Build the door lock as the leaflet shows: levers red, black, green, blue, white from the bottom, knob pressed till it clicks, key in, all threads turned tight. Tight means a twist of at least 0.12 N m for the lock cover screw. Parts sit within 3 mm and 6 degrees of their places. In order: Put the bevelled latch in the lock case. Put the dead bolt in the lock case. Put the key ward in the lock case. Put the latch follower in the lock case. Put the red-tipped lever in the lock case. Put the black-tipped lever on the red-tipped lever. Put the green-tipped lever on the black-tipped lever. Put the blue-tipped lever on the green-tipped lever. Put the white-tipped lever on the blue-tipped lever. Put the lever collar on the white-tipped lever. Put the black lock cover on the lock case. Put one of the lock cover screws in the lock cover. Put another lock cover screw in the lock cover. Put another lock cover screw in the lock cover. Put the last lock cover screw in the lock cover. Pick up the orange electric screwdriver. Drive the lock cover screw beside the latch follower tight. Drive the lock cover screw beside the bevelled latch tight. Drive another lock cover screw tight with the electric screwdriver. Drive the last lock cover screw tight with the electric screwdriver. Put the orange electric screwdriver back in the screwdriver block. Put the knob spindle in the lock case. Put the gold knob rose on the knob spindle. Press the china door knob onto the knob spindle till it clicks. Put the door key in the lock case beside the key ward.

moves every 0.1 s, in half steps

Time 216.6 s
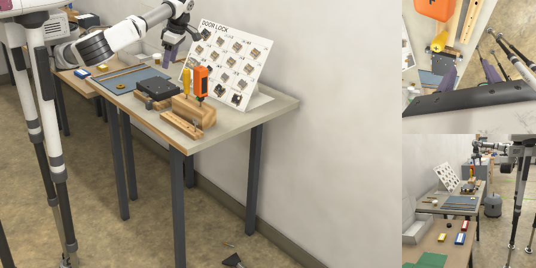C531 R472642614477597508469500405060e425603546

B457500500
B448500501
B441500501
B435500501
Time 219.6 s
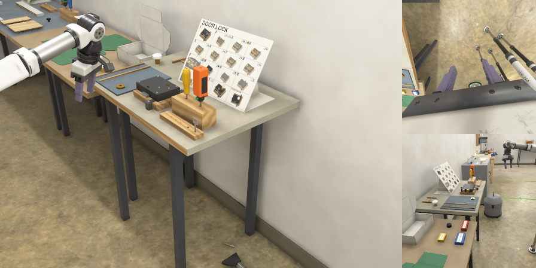C531 R408650565477597508469500405060e361611496

R500552500e500546500
R500554500e501548498
R500546500e501544498
R500540500e500540500
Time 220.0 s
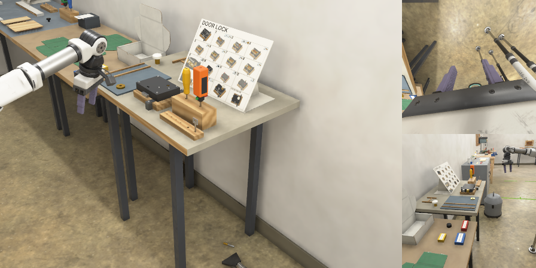C531 R408661565477597508469500405060e361621495

R500540500e500540500
R500538500e500540500
R500540500e500540500
R500540500e500540500
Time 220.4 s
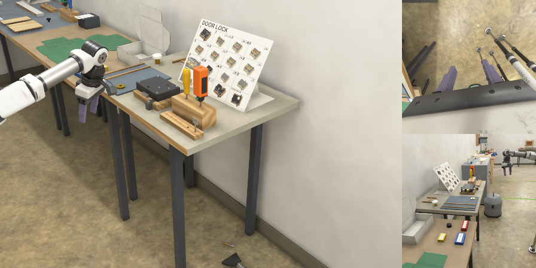C531 R408669565477597508469500405060e361629495

R500538500e500538500
R500536500e500538500
R500538500e500538500
R500540500e500538500
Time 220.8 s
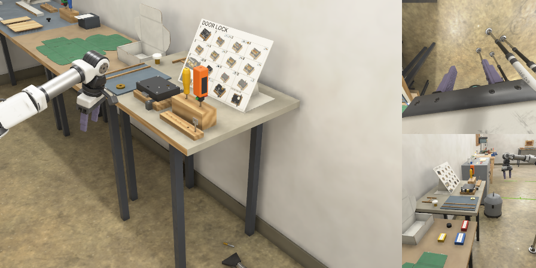C531 R408677565477597508469500405060e361638495

R500538500e500536500
R500538500e500538500
R500538500e500540500
R500540500e500540500
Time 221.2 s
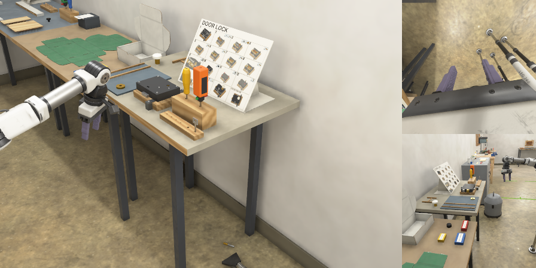C531 R408685565477597508469500405060e361646495

R500536500e500538500
R500538500e500538500
R500540500e500538500
R500538500e500538500
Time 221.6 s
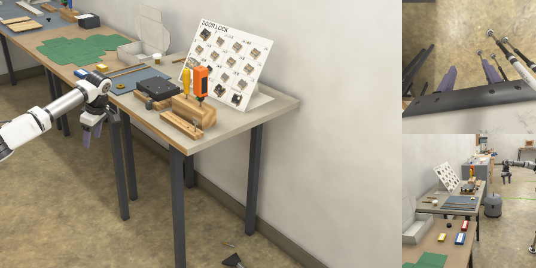C531 R408694565477597508469500405060e361654495

R500538500e500538500
R500536500e499538502
R500540500e499542502
R500544500e500546500
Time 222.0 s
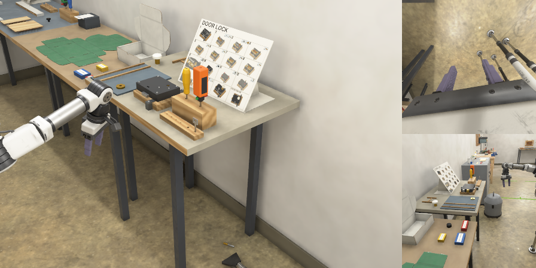C531 R408702565477597508469500405060e361662495

R500544500e500544500
R500544500e500544500
R500546500e500544500
R500546500e500544500
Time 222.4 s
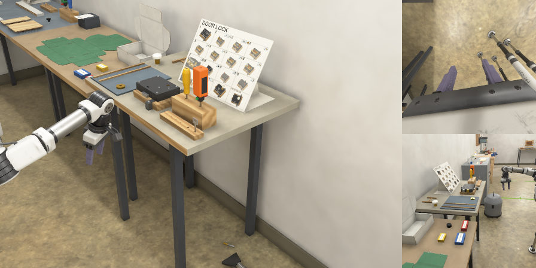C531 R408711565477597508469500405060e361671495

R500544500e500544500
R500542500e500544500
R500542500e500544500
R500544500e500544500
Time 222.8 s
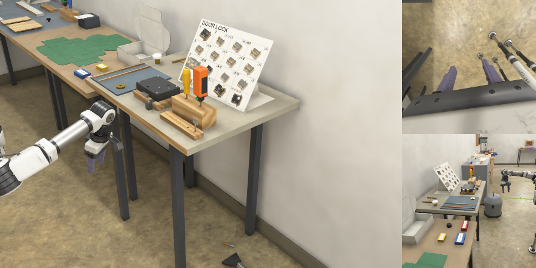C531 R408720565477597508469500405060e361680495

R500544500e500544500
R500544500e500544500
R500542500e500544500
R500544500e500544500
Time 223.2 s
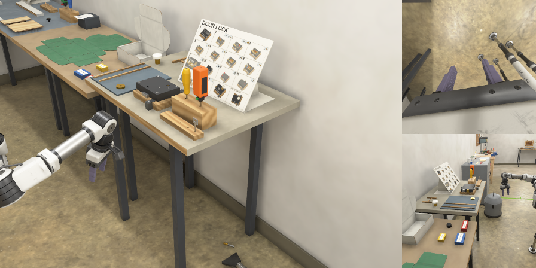C531 R408730565477597508469500405060e361690495

R500544500e500544500
R500544500e500542500
R500538500e500540500
R500530500e500536503
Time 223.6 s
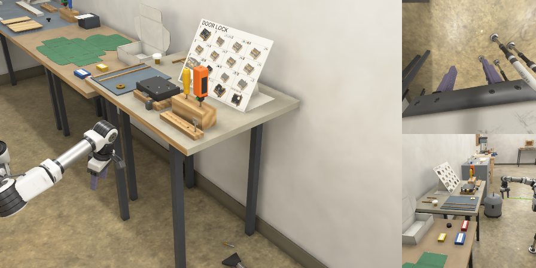C531 R408738565477597508469500405060e361698495

R500524500e500530503
R500518500e499518502
R500510500e500510500
hold
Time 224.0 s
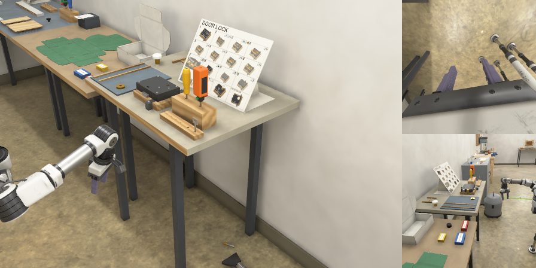C531 R408742565477597508469500405060e361703496

hold
hold
R500504500
R500510500e500510500
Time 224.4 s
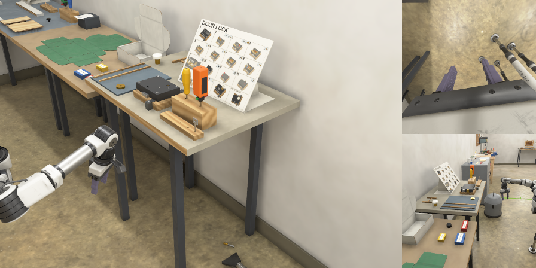C531 R408742565477597508469500405060e361703496

R500522500e500522500
R500534500e500534500
R500546500e500542500
R500556500e501550498
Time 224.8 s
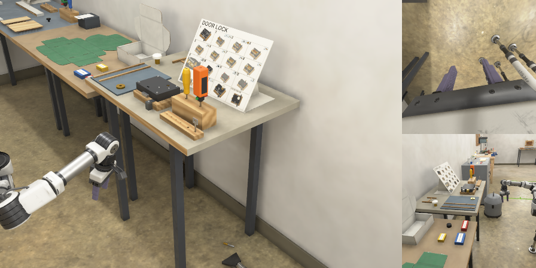C531 R408751565477597508469500405060e361710496

R500552500e501548498
R500544500e500542500
R500542500e500542500
R500544500e500542500
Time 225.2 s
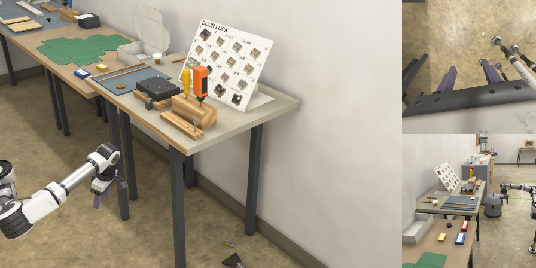C531 R408760565477597508469500405060e361719495

R500540500e500540500
R500538500e500538500
R500536500e500538500
R500538500e500540500
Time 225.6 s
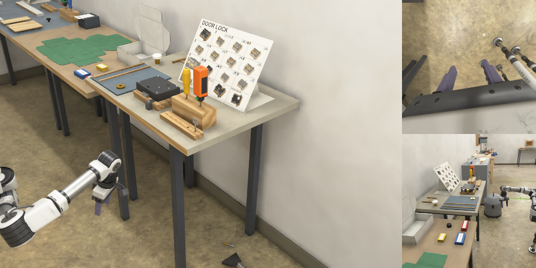C531 R408768565477597508469500405060e361727495

R500542500e500542500
R500542500e500542500
R500540500e500540500
R500538500e500540500
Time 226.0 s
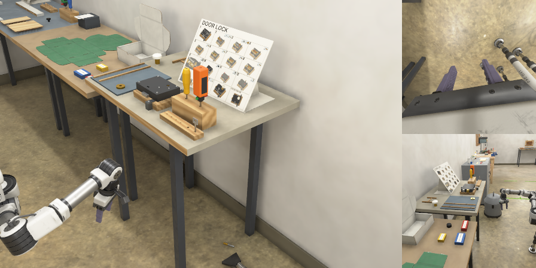C531 R408777565477597508469500405060e361736495

R500538500e500540500
R500534500e499538502
R500524500e500530503
hold
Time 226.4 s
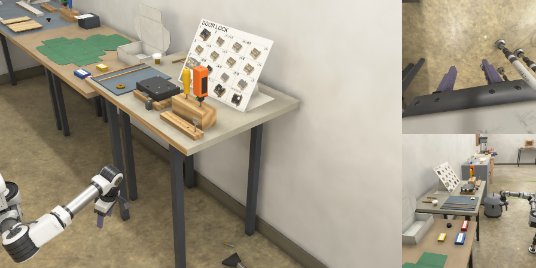C531 R408783565477597508469500405060e361744496

R500502500
hold
hold
hold
R500500500
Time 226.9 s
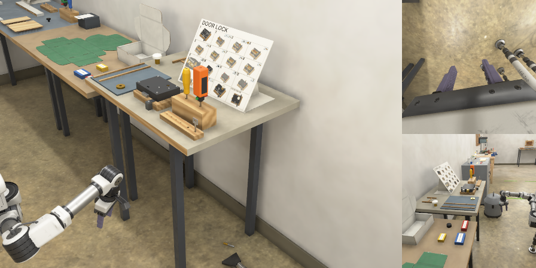C531 R408783565477597508469500405060e361744496

R500490500e500490500
R500474500e500474500
R500462500e500460500
R500462500e500460500
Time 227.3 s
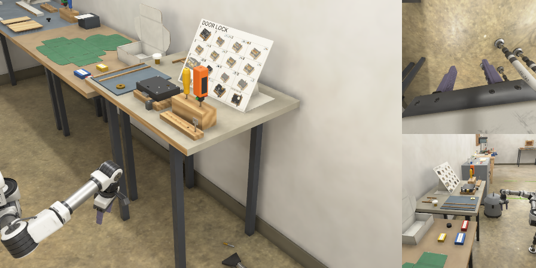C531 R408777565477597508469500405060e361739496

R500472500e500470500
R500486500
hold
hold
